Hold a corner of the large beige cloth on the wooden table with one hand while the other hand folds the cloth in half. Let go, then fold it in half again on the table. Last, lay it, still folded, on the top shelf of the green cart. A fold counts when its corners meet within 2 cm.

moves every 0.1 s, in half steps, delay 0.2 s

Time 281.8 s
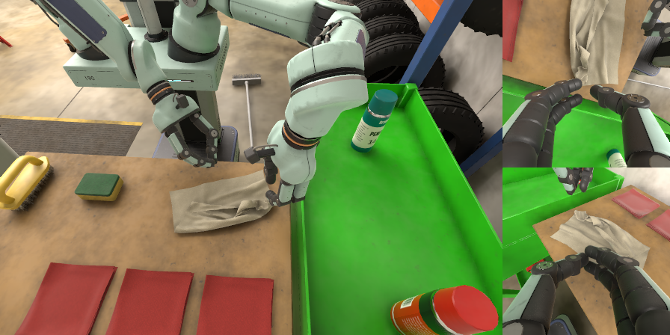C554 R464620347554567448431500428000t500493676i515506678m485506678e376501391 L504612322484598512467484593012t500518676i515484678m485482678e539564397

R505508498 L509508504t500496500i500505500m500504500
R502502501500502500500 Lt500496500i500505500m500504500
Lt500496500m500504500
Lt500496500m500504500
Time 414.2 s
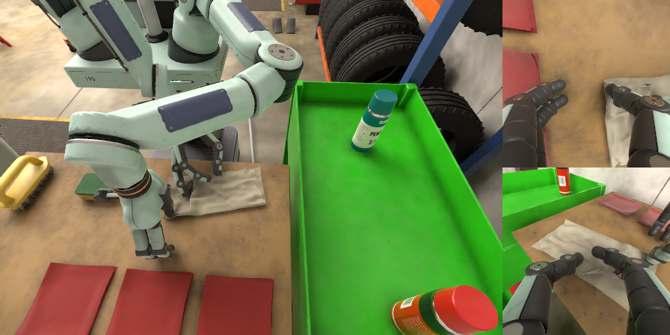C554 R464629343551554433421500439044t500484677i515518678m485582681e400508400 L442631305500600497494503600070t500547677i515455678m485455678e505574368

R491500516e501496503
R490500518e501496503
R490502518e501496503
R491502516e501498503
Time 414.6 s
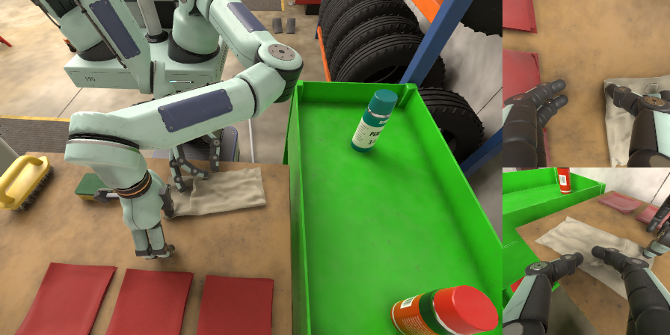C554 R462629347551554433421500439044t500484677i515518678m485582681e399507401 L442631305500600497494503600070t500547677i515455678m485455678e505574368

R492502514e501498503
R491502516e501498503
R491502516e501498503
R491502516e501498503
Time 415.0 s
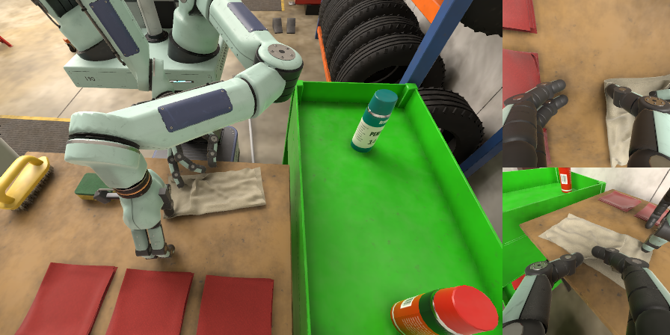C554 R460629350551554433421500439044t500484677i515518678m485582681e400506401 L442631305500600497494503600070t500547676i515455678m485455678e505574368

R491502516e501498503
R493502517e501498503
R493502517e502498505
R494502515
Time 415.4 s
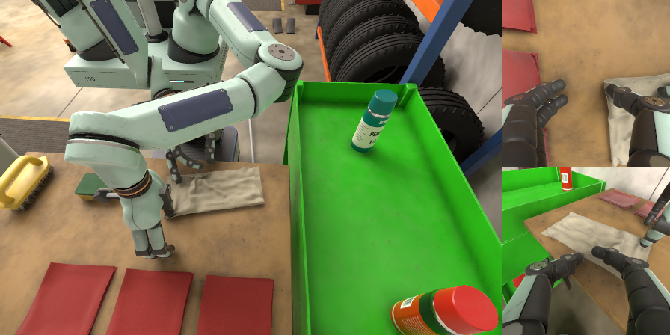C554 R458629354551554433421499439044t500484677i515518678m485582681e400506402 L442631305500600497494503600070t500547676i515455678m485455678e505574368

R493502517
R493502517
R495502517
R495502517
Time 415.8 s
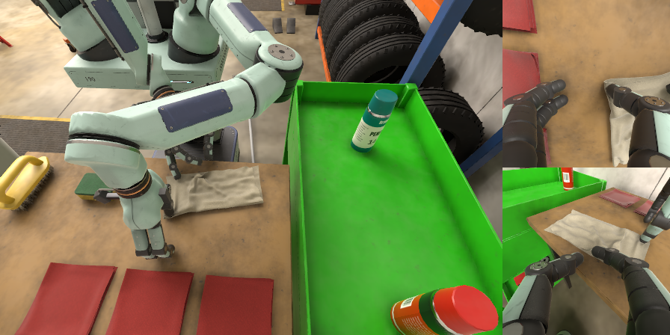C554 R457630357551554433421499439044t500484677i515518678m485582681e400505403 L442631305500600497494503600070t500547676i515455678m485455678e505575368

R493500517
R493498517
R496494515
R498486514
